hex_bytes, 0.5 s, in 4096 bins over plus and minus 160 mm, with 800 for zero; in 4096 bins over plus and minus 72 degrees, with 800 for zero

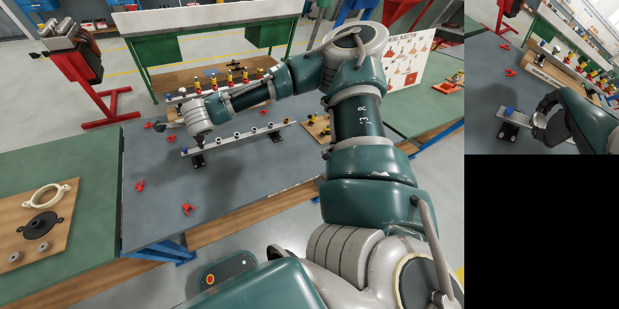R -120 441 391, -2 100 0, -21 0 98, 26, tips 15 23 124, 23 64 125, 6 64 125, -10 43 56, -22 42 51. Base. Camera 551, 0 80 60, 100 0 0

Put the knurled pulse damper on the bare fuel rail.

7DF8007E97CD7FDEA5E2F800800800800800800800800800800800800800800800800800800
